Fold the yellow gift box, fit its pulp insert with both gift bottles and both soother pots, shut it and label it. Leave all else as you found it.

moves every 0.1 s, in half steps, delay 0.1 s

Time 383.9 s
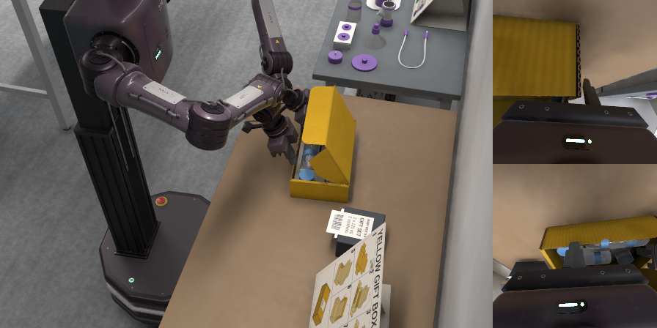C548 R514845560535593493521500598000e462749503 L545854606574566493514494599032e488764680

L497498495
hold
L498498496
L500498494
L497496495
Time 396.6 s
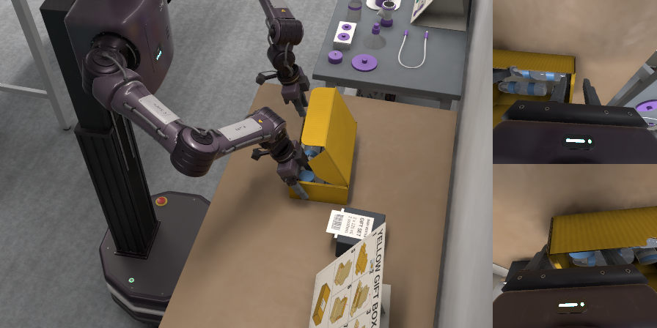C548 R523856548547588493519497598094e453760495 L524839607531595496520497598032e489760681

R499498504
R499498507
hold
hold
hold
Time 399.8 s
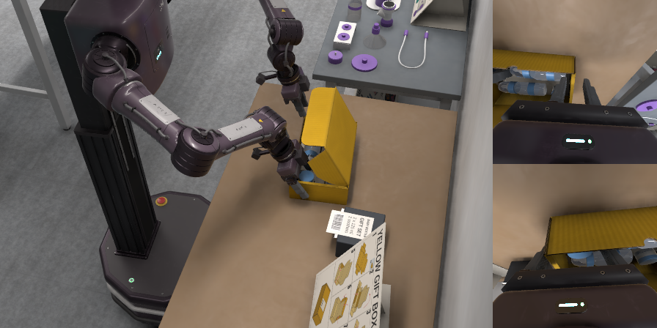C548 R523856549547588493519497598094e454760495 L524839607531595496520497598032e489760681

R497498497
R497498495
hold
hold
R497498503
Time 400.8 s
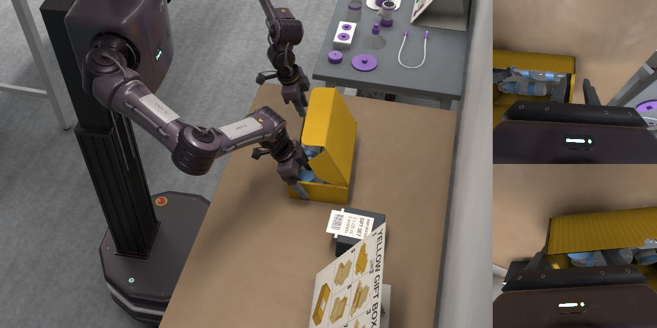C548 R523856549547588493519497598094e454759495 L524839607531595496520497598032e489760681

R497498497
hold
R497498497
R498498499
R499498502
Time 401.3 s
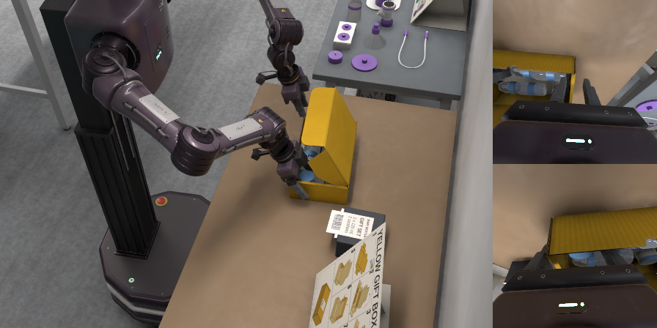C548 R523856548547588493519497598094e454759495 L524839607531595496520497598032e489760681

R500498506
R499498504
hold
hold
R497498497
hold
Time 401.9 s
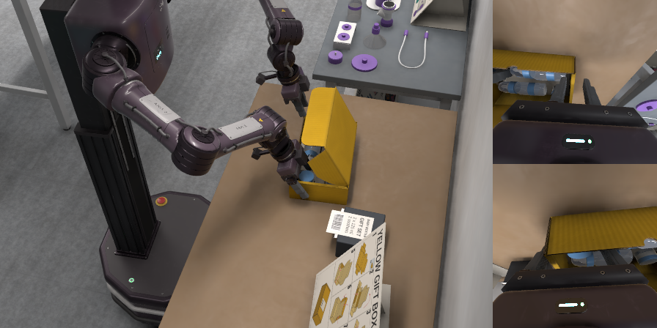C548 R523856549547588493519497598094e454759495 L524839607531595496520497598032e489760681

R497498497
hold
R499498502
R500498506
hold
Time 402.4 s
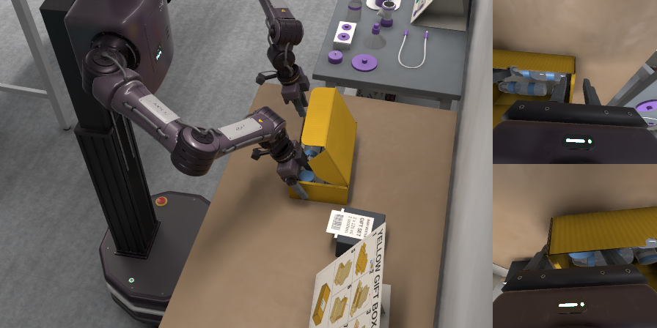C548 R523855548547588493519497598094e454759495 L524839607531595496520497598032e489760681

hold
hold
R495500493
R493494486
R484468491
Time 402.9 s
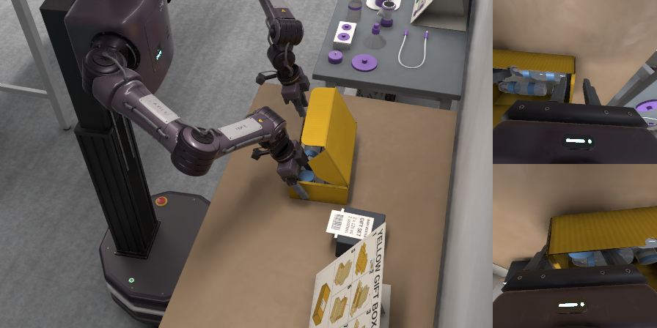C548 R523856548547588493520497598094e454759495 L524839607531595496520497598032e489760681

R472440499500500500489
R454432492500496503500e478468467 L497498500
R443432480505488507473e460458454
R437432466506476511500e438452440
R436428457508466512478 L499498502499504502515
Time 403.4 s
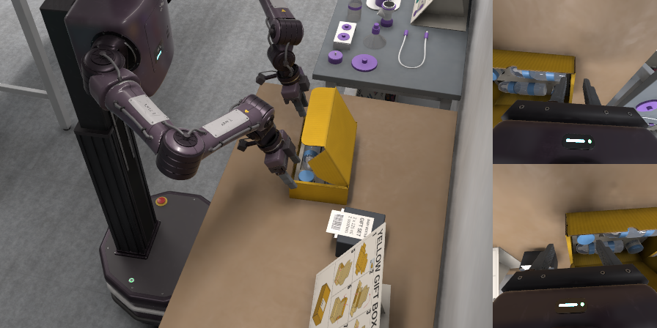C548 R512839544545589498513496599075e447752486 L524839607531595496520497598032e489760681

R449418455508452515500 L508496515496530505500
R468410461510440516493 L516492530495560509528
R488410471514430515500 L522490538492572509500e474478557
R509416481519426514500 L524492537491574508539e479476545
R538436499527430515500 L523496523492570506500e491484519
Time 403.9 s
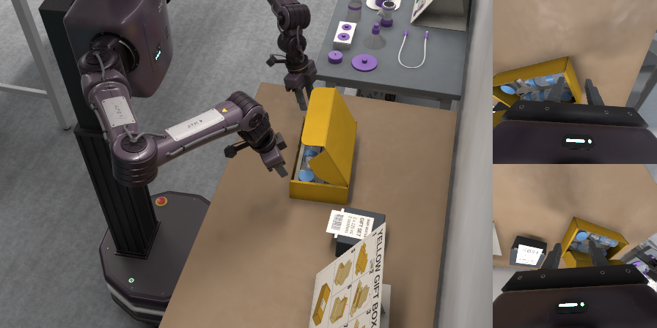C548 R503817534526593526462485591053e426740473 L527837613520596481559504580048e484757691

R562456514531434514500e594470548 L525498508493566502525e505492497
R567468521529444512500e606464567 L523502498494558500500e510494485
R559474520526456510500e602460578 L519504493495550496500e514498478
R549478519525460508500e601464594 L518502489495544493500e517496475
R545478521523462507500e606476622 L515504486494542495506
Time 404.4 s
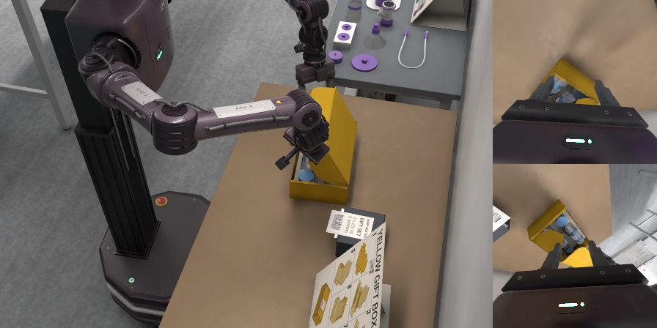C548 R519807537493583556426458552053e446731485 L534838614504595469593507536080e485754692

R550482531522466506500e605492645 L519506482494546495500
R557484542522468506500e588516651 L524506476494550492500
R549488556517470505500e559540626 L522514472494550492504
R530502582509482502500e536550593 L518524468495546493500
R517518600e523548571 L511524472498534493500
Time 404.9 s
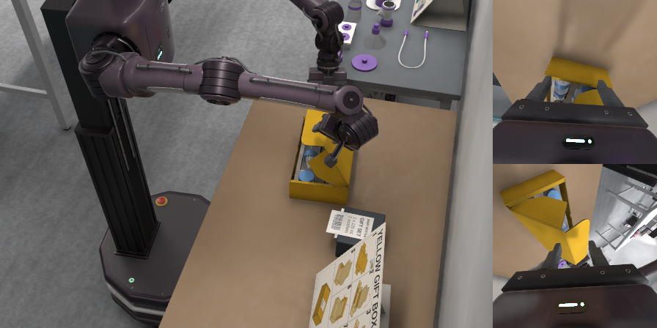C548 R534803549469571564417447519053e470731520 L541842608494593463600503491090e490753682

R514524605e517548565 L502520489498516496500
R512524593 L499514502
R508528573500500500500 L498514506
R503524545 L497510503
R498512517 L497510503
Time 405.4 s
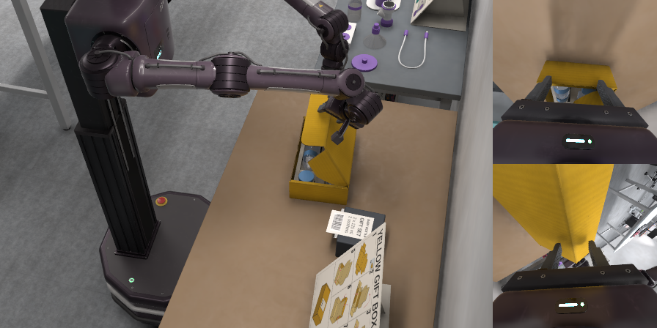C548 R539810573468570564417447517053e474741536 L542846605492592462598500479090e492755676

L497510503503500500500
hold
L496508502
hold
hold
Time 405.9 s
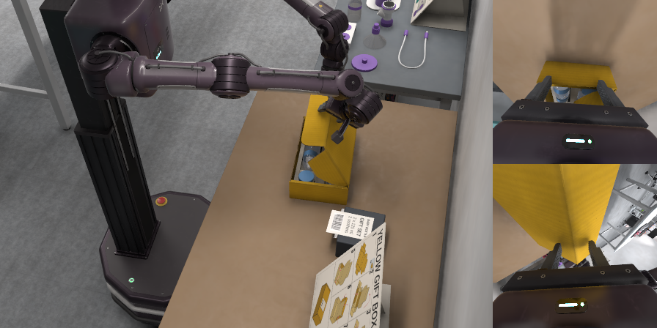C548 R539811574469570564417447518053e474743538 L542846606492592462598500479090e492755675

hold
hold
R490504499497500495500 L497510503
R487510499495498490500 L497512503
R483512501491496486500
R479516503486496483500
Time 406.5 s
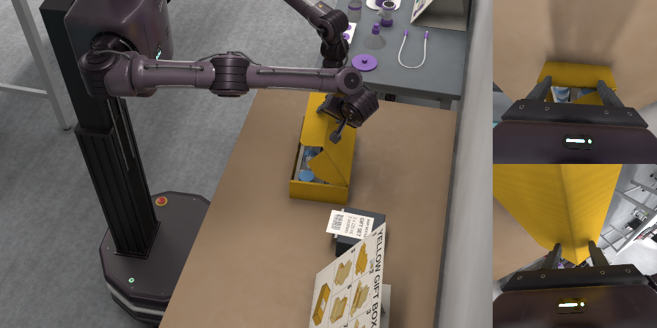C548 R538813574472573562414452518053e474741537 L542846606492592462598500479090e492755675

R476516503483496480500
R470520503480494480500
R469522505476492479497
R471524506472492478496
R471528509467494477509
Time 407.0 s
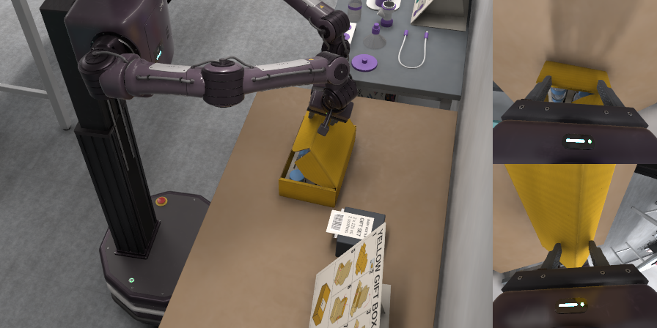C548 R533817574486589544405475521053e471734522 L542846606491592463598501479090e493755675

R471534509467496474500
R474538509476496466500
R482532503486498456500
R484528500490500451500
R487524499490502451500
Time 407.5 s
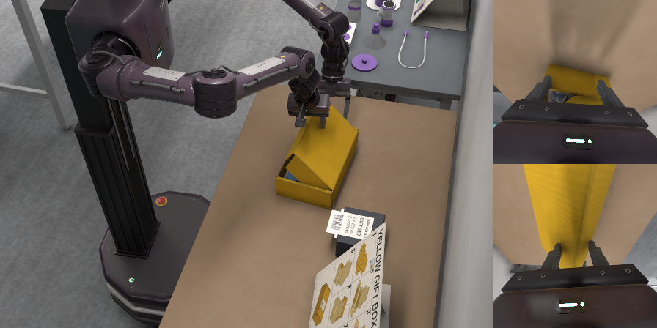C548 R527825576517596522403513520052e466732511 L542848606492593463598501479090e492756675

R489524501490500451500e487510475
R490524502491500450500e495512488
R494524500491500452500e498520493
R496522499490500457500
R497518497492500461500
